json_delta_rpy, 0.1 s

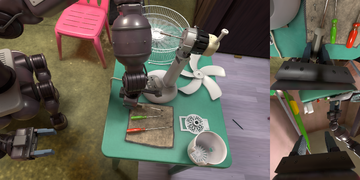R 557 233 829, 32 95 -1, -95 32 0, 56. L 512 556 780, 0 0 -100, 80 -59 0, 25. Camera 788 368 1447, -42 30 -86, 43 90 10

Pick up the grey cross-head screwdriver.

{"left": {"grip": 0.00}}
